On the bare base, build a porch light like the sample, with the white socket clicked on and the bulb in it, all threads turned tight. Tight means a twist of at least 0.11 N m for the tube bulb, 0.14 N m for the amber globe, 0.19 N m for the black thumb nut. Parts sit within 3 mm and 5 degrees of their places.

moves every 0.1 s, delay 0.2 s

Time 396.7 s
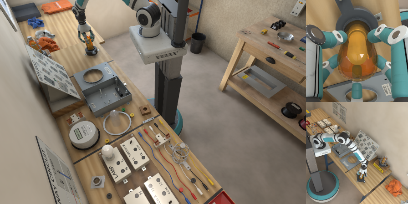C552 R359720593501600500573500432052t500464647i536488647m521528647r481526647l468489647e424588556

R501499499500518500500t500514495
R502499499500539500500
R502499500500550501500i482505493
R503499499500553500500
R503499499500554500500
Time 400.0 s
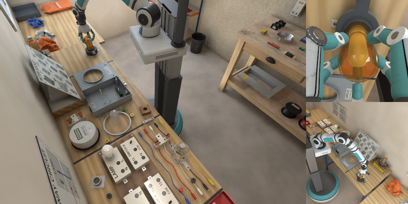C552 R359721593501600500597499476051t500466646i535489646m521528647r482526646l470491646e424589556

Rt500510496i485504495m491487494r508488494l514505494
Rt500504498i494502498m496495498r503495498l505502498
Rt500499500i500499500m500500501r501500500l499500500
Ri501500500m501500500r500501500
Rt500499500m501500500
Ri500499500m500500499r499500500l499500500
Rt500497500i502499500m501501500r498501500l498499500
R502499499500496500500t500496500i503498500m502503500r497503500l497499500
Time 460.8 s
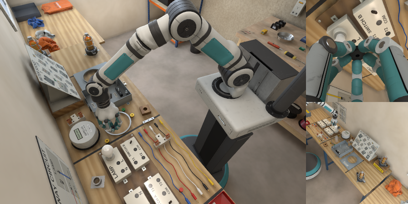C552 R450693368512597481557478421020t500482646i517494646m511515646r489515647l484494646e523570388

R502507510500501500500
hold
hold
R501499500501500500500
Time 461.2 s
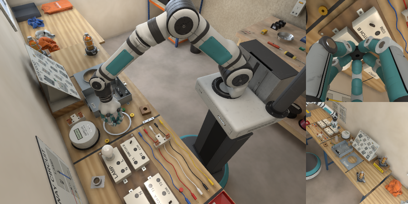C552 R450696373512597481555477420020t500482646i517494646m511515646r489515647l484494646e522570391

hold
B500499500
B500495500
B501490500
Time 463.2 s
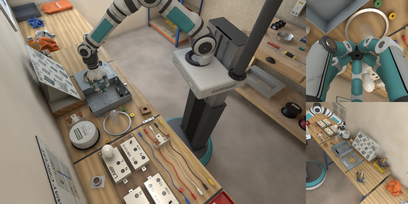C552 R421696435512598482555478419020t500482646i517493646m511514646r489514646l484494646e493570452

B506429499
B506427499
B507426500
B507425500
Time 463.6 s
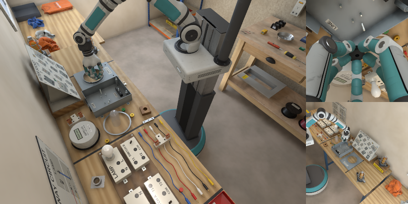C552 R408696463512598482555478419020t500482646i517493646m511514646r489514646l484494646e479570481

B507425500
Rt499513493m491488492l512503494 B506424499
B506425499
B506425499
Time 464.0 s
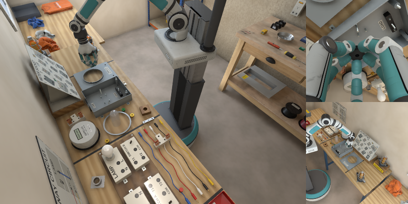C552 R395696489512598482555478419020t500482646i517493646m511514646r489514646l484494646e469570503

B506426500
B506427500
B506429500
B506431499
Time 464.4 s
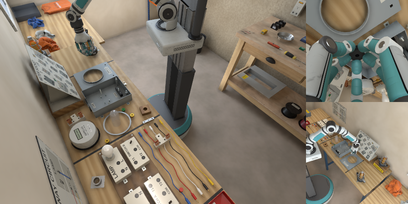C552 R382696519512598482555478419020t500482646i517493646m511514646r489514646l484494647e455570532

B506433499
B506435500
B506438500
B505441500
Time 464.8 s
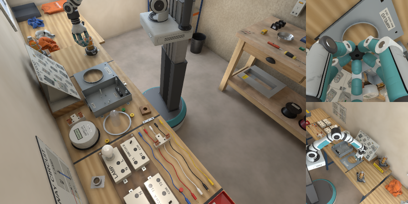C552 R369696546512598482554478419020t500482646i517493646m511514646r489514646l484494647e442570560

B505444500
Rt499513493i488505493 B505447500
Rt499513493 B504451499
Rt499513493 B503455499
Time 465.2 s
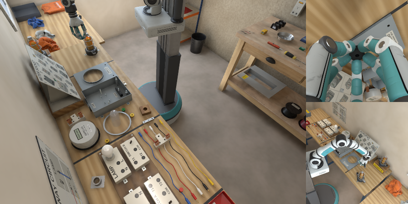C552 R358696569512598482554478419020t500482646i517493646m511514646r489514646l484494647e431570583

Rt499513492 B503459500
Rt499513492 B504463500
Rt499513493 B503467500
Rt499513493 B502472500
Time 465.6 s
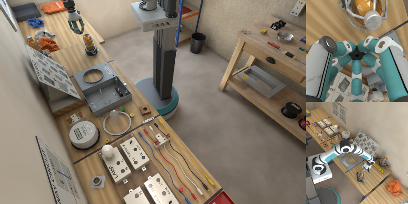C552 R350696588512598482554478419020t500482646i516493646m511514646r489514646l484494647e421570605

Rt499513493 B502477500
Rt499513493 B502482500
Rt499513493 B501487500
Rt499513493 B500492500
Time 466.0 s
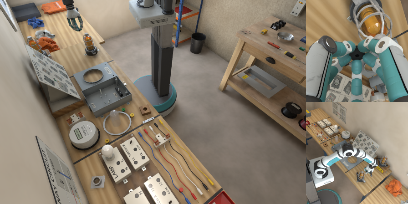C552 R345696598512598482554478419020t500482646i516493646m511514646r489514646l484494647e416570615

Rt499513493 B500496500
Rt499513493l512502494
Rt499513493
Rt499513493
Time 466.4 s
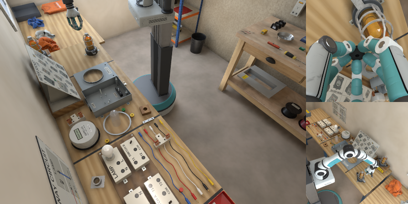C552 R344696600512598482554478419020t500482646i516493646m511514646r489514646l484494647e416570617

Rt499513493
Rt499513493
Rt499513493
Rt499513493i489505494
Rt499513493
Rt499513493
R501500501t499513493
R502507504t499513493
R503516507t499513493
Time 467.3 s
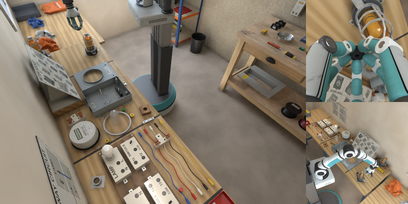C552 R344696600512598482554478419020t500482646i517493646m511514646r489514646l484494647e416570617

R504527511t499513493
R504536515t499513493
R504538516500499500500t499513493
R504535514t499513493
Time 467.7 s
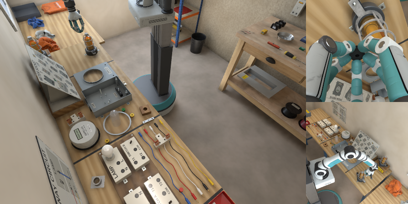C552 R345705603513598482554478419020t500482646i517493646m511514646r489514646l484494647e413573618

R503527511t499513493
R503519508t499513493r510486490
R502510504t499513493
Rt499513493
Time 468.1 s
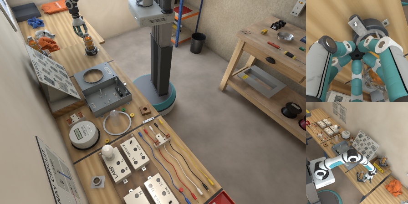C552 R346719608513597482555478420020t500482646i517493646m511514646r489514646l484494647e407581620

Rt499513493m492488492
Rt499513493
Rt499513493
Rt499513493
Rt499513493
R501499499t499513493
Rt499513493
Rt499513493
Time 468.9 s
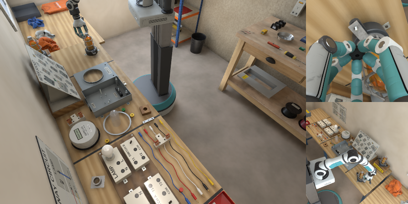C552 R346721609513598482555478420020t500482646i517493646m511514646r489514646l484494647e406583621

Rt499513493
R501499501499500500500t499513493
R502503501t498513493
R504510502t498513493
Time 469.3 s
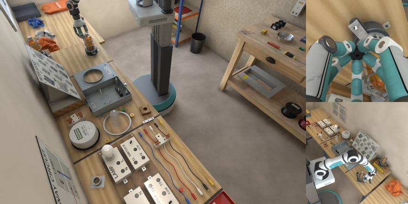C552 R346721608513598482555478420020t500482646i517493646m511514646r489514646l484494647e406583620

R505516503t498513493
R505521504t498513493
R505520503t498513493
R503516502t498513493
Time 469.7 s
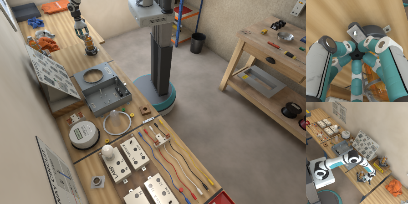C552 R348726609513597481555477420020t500482646i517493646m511514646r489514646l484494647e405585621

R502510501t498513493
R501506501t498513493
R500504500t498513493
R500504500t498512493
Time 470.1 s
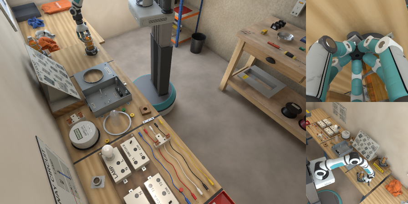C552 R349733610513597481555477420020t500482646i517493646m511514646r489514646l484494647e402590621

R501504500t498512493
R501504501t498513493
R501504501t498513493
Rt498513493
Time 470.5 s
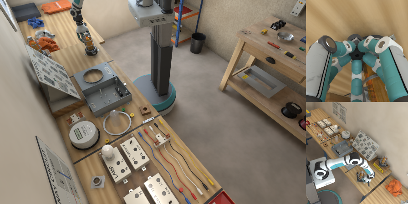C552 R348735610513597481555477420020t500482646i517493646m511514646r489514646l484494647e401592621

Rt498512493r511486490
Rt498512493
Rt498512493
Rt499507497i494503497m495493496r506492495l507501497
Rt500501500i499500500m499499500r501499500l501500500
Rt500499500i501500500m500501500r499500500l499500500
hold
Rt500499499i501500499m500500499r500500499l499499499
R502500500500499500500m501500499r500500499
Rt500496500i504498500m503503500r498503500l496498500
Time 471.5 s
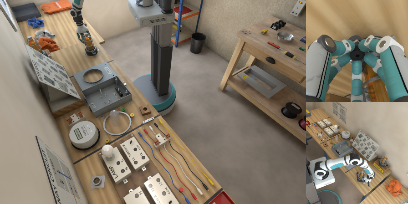C552 R348735610513597481555477420024t500480646i518493646m512516647r488516647l482494647e401592622

Rt500496500r498503499l496498500
Ri503499500m502502500r498503500l497499500
Ri502500500l497499500
R500494500m500501500l498500500
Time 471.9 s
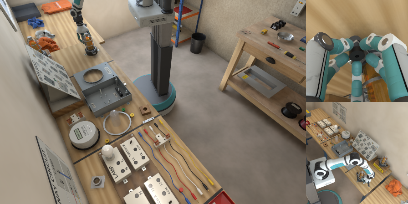C552 R349736610513597481556477420031t500476646i522492646m514519646r486519646l479492646e401592621

R500484500t500500501
R503478504501506499500
R508478511501517496500
R512482516501528493500
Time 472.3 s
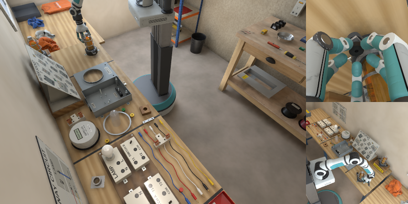C552 R349730610513597482553478418032t500476647i523492646m514519646r485520646l477492646e403588622

R512488519502538490500t500499500
R512492519504543487500
R510493519504545486500
R507490518504546486500
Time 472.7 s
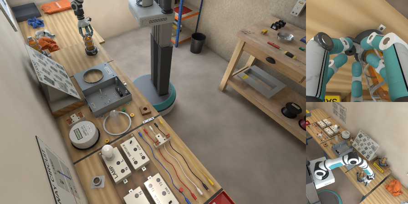C552 R353725617515596478510476403032t500476647i523492646m514519646r485520646l477492646e406584626

R502487517505546485500
R496485514506545484500
R490484509506545484500
R487485504506545483500
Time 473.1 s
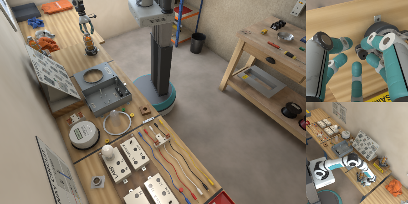C552 R355721624519594473443488419033t500475647i523492646m514519646r485520646l477492646e407583631

R484487498506544483500
R483491492507544482500
R483495489507544481500
R484501488508543481500
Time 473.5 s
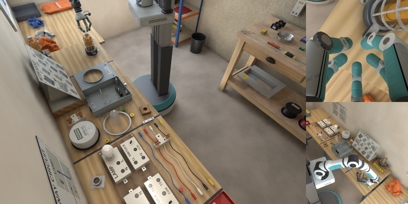C552 R348715625523592468405513471033t500475647i523492646m514519646r485520646l477492646e406585633

R487509490508543481500
R491516492509543480500
R494519496509543480500
R497522497508536482500
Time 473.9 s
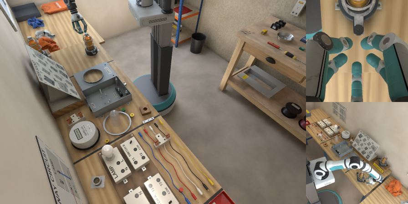C552 R341718619527588462420543543033t500475647i523492646m514519646r485520646l477492646e401595633

R498526498505523489500
R499526498502511495500
R500521499
R501514500
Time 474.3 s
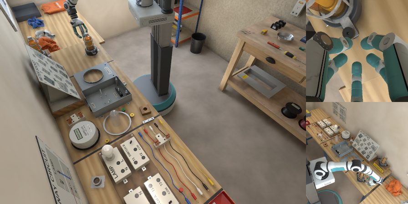C552 R340727618529587459450550570033t500475647i523492646m514519646r485520646l477492646e398604633

hold
hold
hold
hold
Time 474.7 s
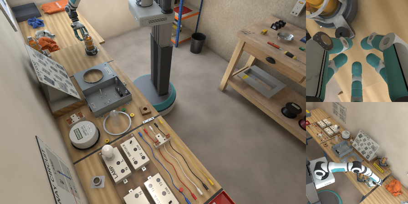C552 R340733618529586458451550571033t500475647i523492646m514519646r485520646l477492646e396609634

Rt500502500i501501501m500500501r500500501l500501501
Rt500512500i500502503m500500503r501500503l500502503
Rt500532495i501503507m500500507r502501507l499504507
Rt500541488i501503508m500501507r502502507l498505507
Rt500534486i502503505m500501505r502502505l498504504
Ri497503501m498498501r503498501l503504501
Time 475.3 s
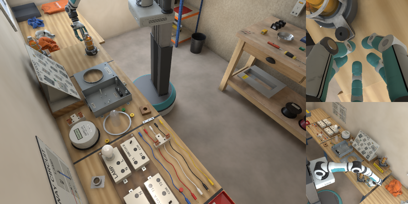C552 R340732618528586459451550571021t500496646i525494652m515521652r486522652l474495652e396609633

Rt500506496i499501500m497497500
Rt500503497i499500500m499499500r501499500l501501500
Rt500496503i490502492m498497494r501497494l509501492
Rt500492506i495499478m498497479r500496479l504497479
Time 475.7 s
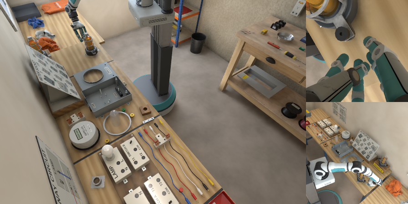C552 R340732618528586459451550571031t500521634i525496655m514520655r488521655l475499655e396609633

Rt500482511i500496462m501500462r498499462l499494462
Rt500484509i510494463m505506462r495505462l492493465
Rt500485509m503508474
Rt500490506m502505491l494497493
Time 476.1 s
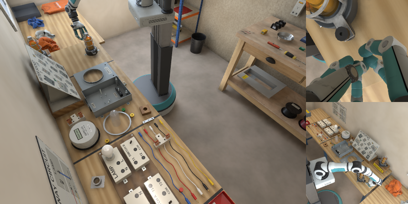C552 R340732618528586459451550571022t500516637i516496625m514514628r486515628l483496625e396609633

Rt500495503i504498497m502503497r498503496l496498497
Rm501501498l497499497
R503502497
R507508491
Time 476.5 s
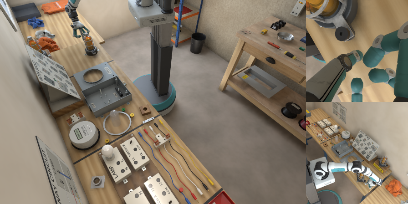C552 R340732618528586459451550571020t500501646i525492609m515521610r485521609l475492611e396609633

R512511487l500500499
R516507486
R516502488
R515500494
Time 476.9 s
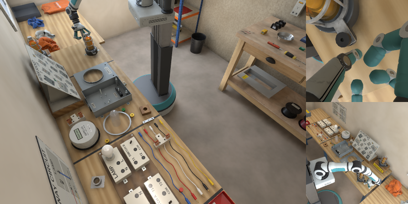C552 R343736614529586459451550571020t500500646i526491609m516521609r484522608l474492608e396608631

R517500497t500495503
R520500496t500493504
R521501491500500499500t500489507
R519501486t500486509
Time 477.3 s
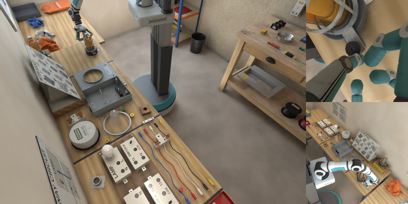C552 R348736613528587459450550571027t500510640i526491609m516521609r484522608l474492608e397603631

R513500486t500483510
R507500494t500483509
R501500505t500496502
R495499510t500503499
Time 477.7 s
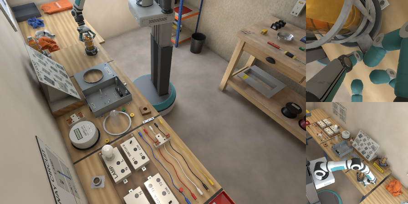C552 R354736609528587459451550571020t500500647i526491609m516521609r484522608l474492608e398601629

R489499507t500506497
R484499498
R480499494
R475498498t500507497
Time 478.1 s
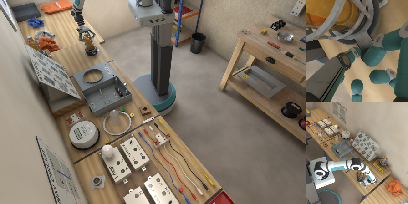C552 R352736611529586459451550571022t500497648i526491609m516521609r484522608l474492608e398602630

R477499506t500508496
R482498515t500513494
R490498515t500514493
R496499504t500512494
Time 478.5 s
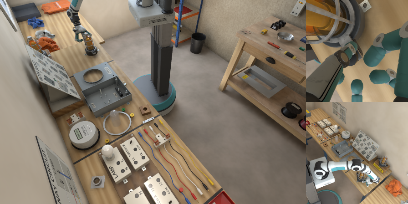C552 R343737610529586459451550571026t500490651i526491609m516521609r484522608l474492608e396610630

R501499493t500503498
R507499490t500499501
R513499495t500497502
R519499503
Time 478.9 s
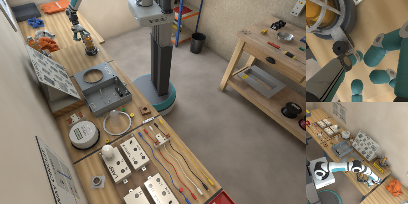C552 R341737611529586459451550571022t500503645i526491609m516521609r484522608l474492608e395610630

R523499506t500498501
R528500503t500495503
R525500494
R519500486t500489507
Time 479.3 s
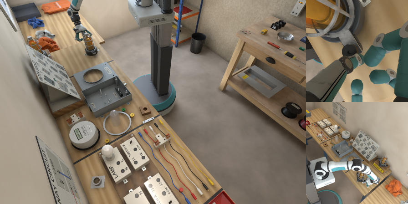C552 R348736612528587459451550571027t500511640i526491609m516521609r484522608l474492608e397603631

R512500486t500487508
R506501495t500488507
R501500506t500495503
R495499510t500499500
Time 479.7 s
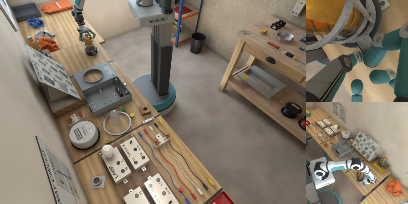C552 R355737609528587459451550571021t500502645i526491609m516521609r484522608l474492608e398601629

R489498506t500503498
R484499498
R480500494
R475499498t500505498
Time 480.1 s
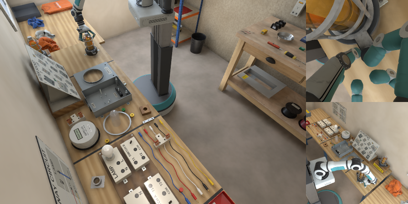C552 R352737611529586459451551571022t500496648i526491609m516521609r484522608l474492608e397604630

R476498506t500512494
R482498514t500517492
R490498515t500516493
R496499504t500508496
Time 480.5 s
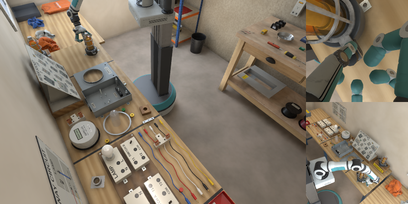C552 R343737610529586459451550571025t500491651i526491609m516521609r484522608l474492608e395610630

R501499494t500499500
R507499490t500497501
R513499494
R519499503
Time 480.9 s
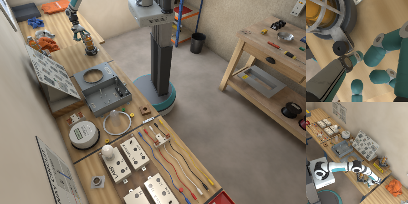C552 R341737612529586459451550571022t500503645i526491609m516521609r484522608l474492608e395611630

R523499507
R528500503
R525500494t500492505
R519501486t500489508
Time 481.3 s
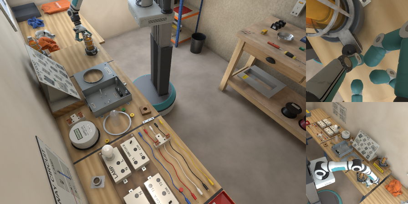C552 R346737612528587459451550571026t500510640i526491609m516521609r484522608l474492608e397605630

R512500485t500487509
R506500495t500488507
R501499506t500495502
R495499511t500500499
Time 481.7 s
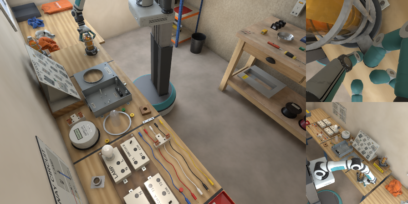C552 R355737608529587459451550571020t500500647i526491609m516521609r484522608l474492608e398601629

R489499506t500503498
R484500497
R480499494t500501500
R475498498t500503499
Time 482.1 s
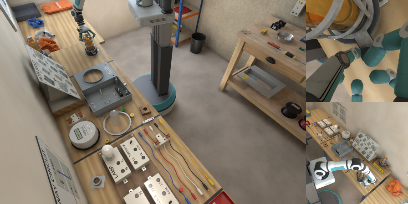C552 R352737611529586459451550571021t500498647i526491609m516521609r484522608l474492608e397603630

R476499506t500509496
R482499514t500513494
R490498515t500514494
R494498508t500512494
